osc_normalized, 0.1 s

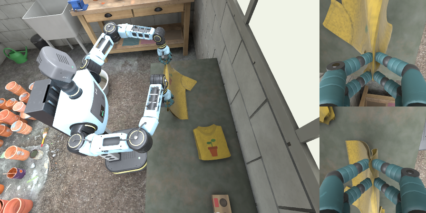R 493 -2 992, 13 -2 -99, -98 15 -14, 0, tips 18 -10 129, 19 6 127, -19 8 128, -19 -8 128. L 548 353 992, 14 -2 -99, -98 15 -14, 0, tips 19 10 129, 19 -6 128, -19 -8 128, -19 8 129. Base. Camera 466 -496 1805, -2 51 -86, 98 -14 -11

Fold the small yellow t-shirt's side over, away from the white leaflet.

[-0.005, -0.013, 0.015, -0.002, -0.011, 0.000, 1.00, 0.000, 0.000, 0.000, 0.000, 0.000, 0.000, 0.000, 0.000, 0.000, 0.000, 0.000, 0.000, -0.013, -0.006, 0.021, 0.000, 0.000, 0.000, 1.00, 0.000, 0.000, 0.000, 0.000, 0.000, 0.000, 0.000, 0.000, 0.000, 0.000, 0.000, 0.000, 0.000, 0.000, 0.000]
